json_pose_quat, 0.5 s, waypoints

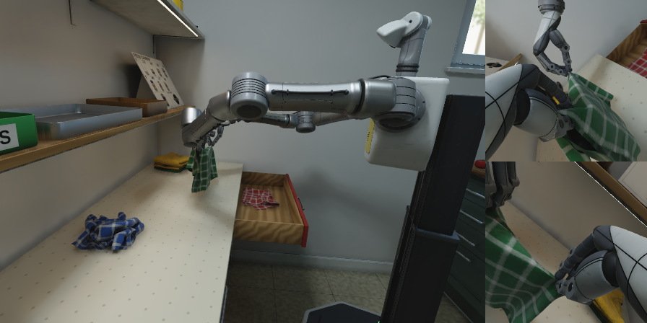R 848 -103 1033, 17 8 -98, 87 45 19, 0, tips 18 44 133, 25 59 136, 6 56 135, -11 52 132. L 807 75 1032, 25 -26 -93, -27 91 -32, 0, tips 18 -49 132, 25 -63 133, 6 -59 138, -11 -60 132. Base. Camera 164 1074 1313, 38 -89 -26, -91 -41 7
{"right": {"position": [0.848, -0.103, 1.033], "rotation": [0.052, 0.518, 0.850, 0.081], "gripper": 0.000, "thumb": [0.018, 0.044, 0.133], "index": [0.025, 0.059, 0.136], "middle": [0.006, 0.056, 0.135], "ring": [-0.011, 0.052, 0.132]}, "left": {"position": [0.807, 0.075, 1.032], "rotation": [0.104, -0.155, 0.971, -0.149], "gripper": 0.000, "thumb": [0.018, -0.049, 0.132], "index": [0.025, -0.063, 0.133], "middle": [0.006, -0.059, 0.138], "ring": [-0.011, -0.060, 0.132]}, "base": [0.000, 0.000, 0.000]}

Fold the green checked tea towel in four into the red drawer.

{"right": {"position": [0.844, -0.105, 1.011], "rotation": [0.067, 0.562, 0.818, 0.105], "thumb": [0.018, 0.053, 0.130], "index": [0.023, 0.052, 0.133], "middle": [0.006, 0.053, 0.134]}, "left": {"position": [0.817, 0.076, 1.011], "rotation": [0.120, -0.105, 0.979, -0.124], "thumb": [0.020, -0.055, 0.129], "index": [0.024, -0.055, 0.130], "middle": [0.006, -0.054, 0.135], "ring": [-0.011, -0.060, 0.131]}, "base": [0.000, 0.000, -0.001]}
